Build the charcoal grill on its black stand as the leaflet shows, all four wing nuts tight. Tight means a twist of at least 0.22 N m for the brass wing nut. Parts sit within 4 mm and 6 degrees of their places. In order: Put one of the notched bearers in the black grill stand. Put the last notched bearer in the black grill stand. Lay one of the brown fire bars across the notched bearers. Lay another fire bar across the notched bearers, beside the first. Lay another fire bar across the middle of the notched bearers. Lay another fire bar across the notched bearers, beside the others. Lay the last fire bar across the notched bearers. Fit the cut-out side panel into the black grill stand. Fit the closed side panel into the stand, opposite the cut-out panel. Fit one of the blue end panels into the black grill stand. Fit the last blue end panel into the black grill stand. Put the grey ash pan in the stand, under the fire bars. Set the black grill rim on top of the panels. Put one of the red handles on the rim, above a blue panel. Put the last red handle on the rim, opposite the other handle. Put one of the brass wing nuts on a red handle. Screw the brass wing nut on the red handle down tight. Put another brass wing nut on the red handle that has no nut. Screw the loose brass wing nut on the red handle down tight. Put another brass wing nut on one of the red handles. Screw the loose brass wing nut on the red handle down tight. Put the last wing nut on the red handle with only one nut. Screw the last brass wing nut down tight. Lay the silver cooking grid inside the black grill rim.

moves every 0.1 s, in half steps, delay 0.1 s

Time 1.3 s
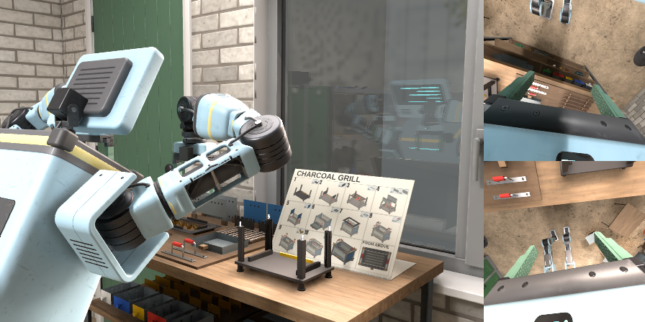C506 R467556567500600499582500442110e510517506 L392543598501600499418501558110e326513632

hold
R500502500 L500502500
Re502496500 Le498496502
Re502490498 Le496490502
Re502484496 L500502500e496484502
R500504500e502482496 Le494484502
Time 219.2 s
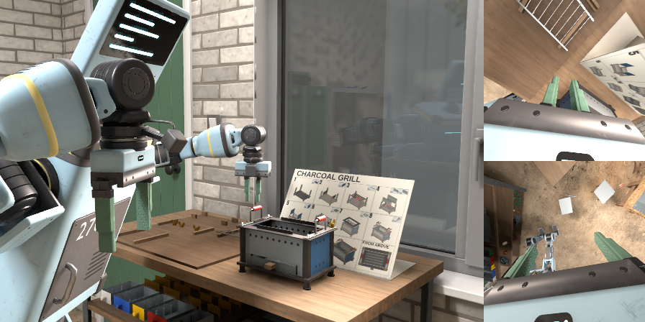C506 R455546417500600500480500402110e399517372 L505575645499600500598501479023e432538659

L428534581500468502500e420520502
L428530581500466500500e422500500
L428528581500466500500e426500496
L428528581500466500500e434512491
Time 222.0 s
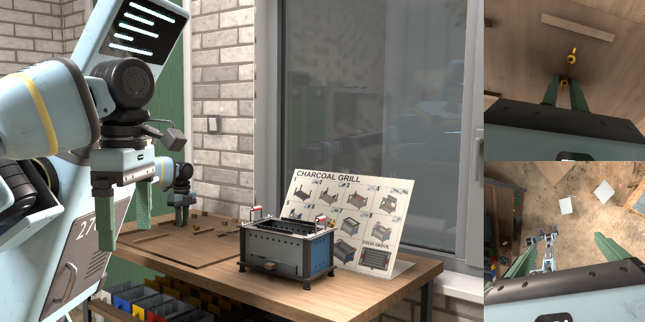C506 R455546417500600499480500402110e399517372 L439614718500600500567500574023e395552655

hold
L500500500500500500477
hold
hold
hold
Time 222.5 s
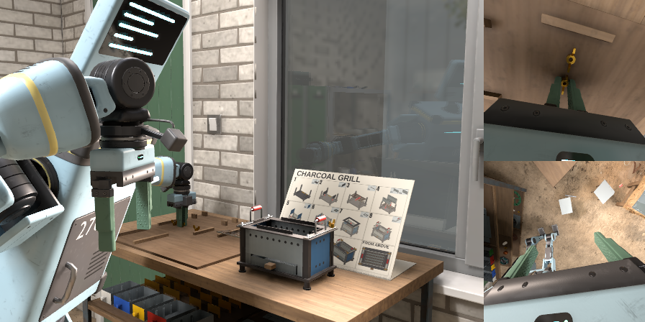C506 R455546417500600499480500402110e399517372 L439614718500600500567500574013e395552655

L500496500
L502474498
L508450490500496500500
L528444465500490500500
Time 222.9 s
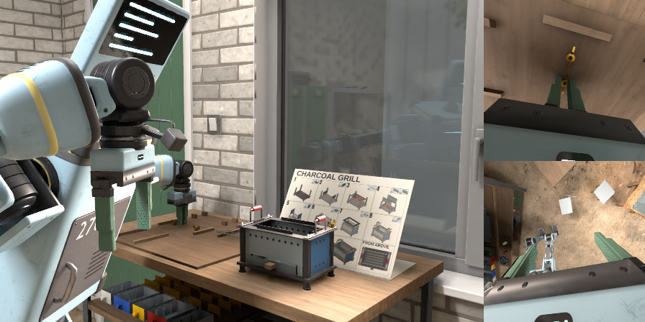C506 R455546418500600499480499402110e399517372 L440610718500600500567500575013e395551655

L547450440500482502500e488498497
L558458427498476502500
L564464423498476500500
L564468421498476500500
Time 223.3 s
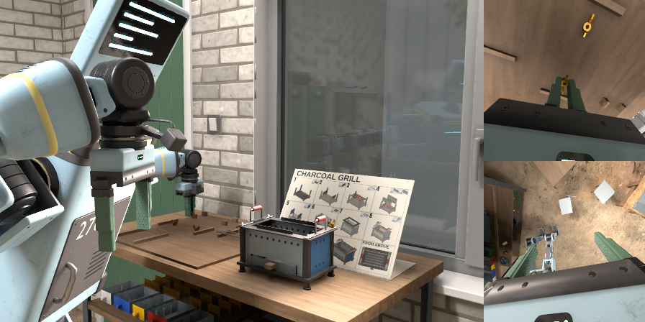C506 R455546417500600499480499402110e399517372 L450600705499600500555500583013e392549654

L564470419498474500500e516504505
L564468421500474500500e516492507
L564468421500476500500e521478513
L564468421498476500500
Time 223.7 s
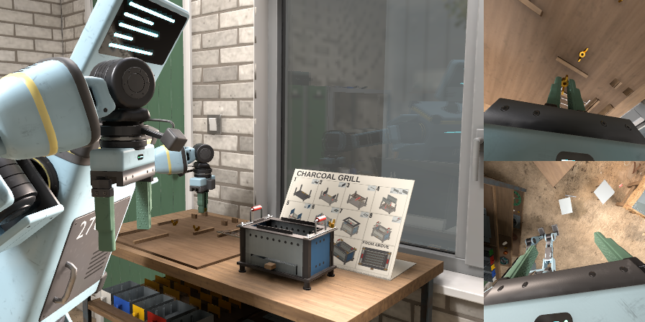C506 R455546417500600499480499402110e399516372 L464593688500600501539499592013e394549655

L564468421498474500500e539474514
L566466421498474500500e541466514
L564468421498476500500e545478512
L564468421500476500500
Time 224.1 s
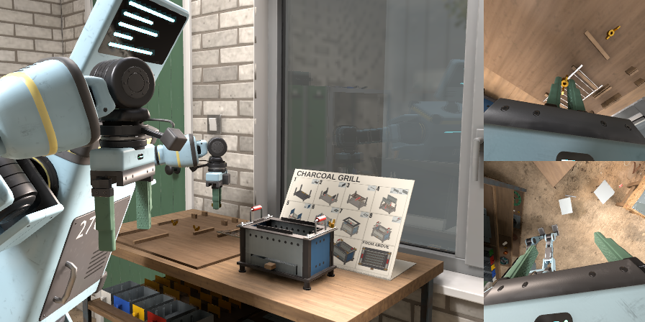C506 R455546417500600499480499402110e399516372 L478586671499600500521500598013e401542658

L564466423500474500500
L564468423500474500500
L564468423500476500500
L564468421498476500500
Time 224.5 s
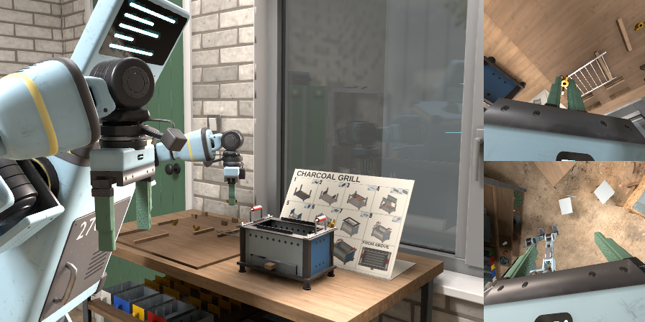C506 R455546417500600499480499402110e399517372 L492579654499600500503500600013e414539660

L564468421498474500500
L564468421500474500500
L564468423500474500500
L564470423500474498500
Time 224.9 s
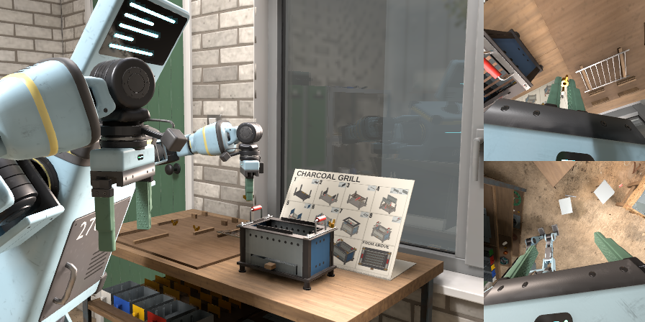C506 R455546417500600499480499402110e399517372 L506572636499600499484501599013e432534659

L564478423500476498500
L558502429500478500500
L549528440500480500500e557488479
L530544465e531492489
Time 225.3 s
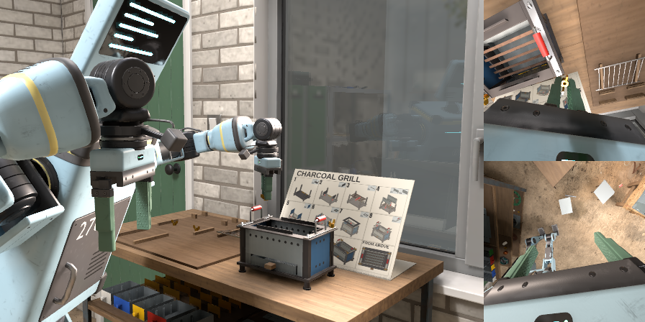C506 R455546417500600499480499402110e399517372 L519570620499600499467500594013e449531655

L511544489
L500528500
L498508502
hold
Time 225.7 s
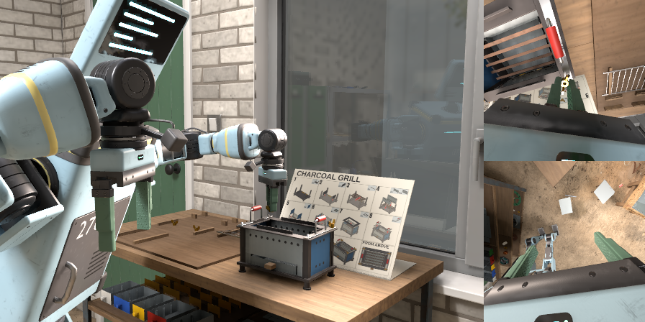C506 R455546418500600499480499402110e399517372 L521578617500600499464501593013e453530653

L500500500500498500500
hold
L500500500500500500500
L498500500
L492498504
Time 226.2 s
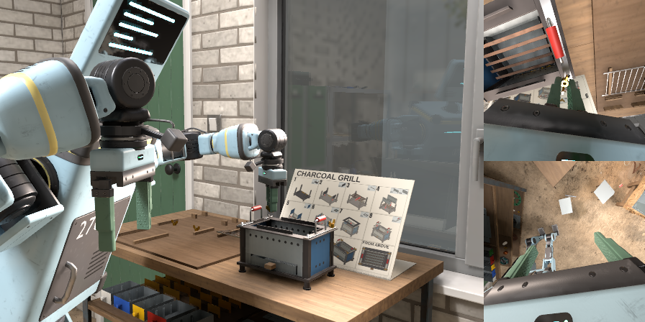C506 R455546417500600499480500402110e399516372 L521578617500600499463501593013e453530653

L486498505
L490500504
L496504502
L500508500
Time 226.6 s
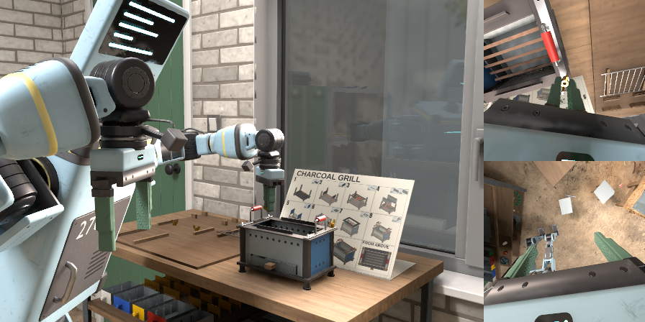C506 R455546417500600499480500402110e399517372 L519577618500600499464501593013e451530654

L500510500
L500510500
L500510500500504500500
L500506500500528500500
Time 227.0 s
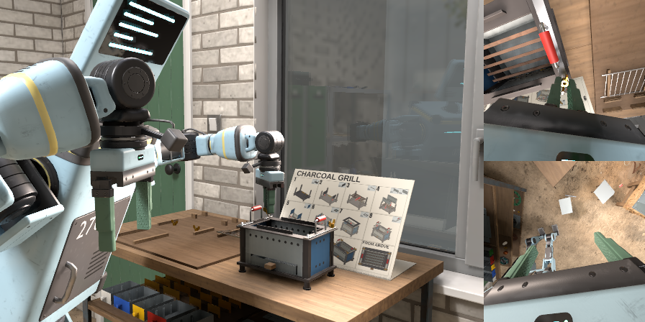C506 R455546417500600499480500402110e399517372 L519579618500600499464501593013e451531654

L500502500500554500500
L500500500498568500500
L500500500498566500500
L500500500500540500500
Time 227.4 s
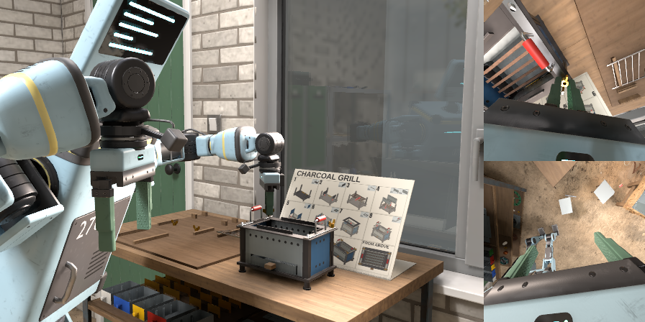C506 R455546417500600500480500402110e399516372 L519580618500600499496501600013e451531654

L500500500500514500500
hold
hold
L500502502
L500504502
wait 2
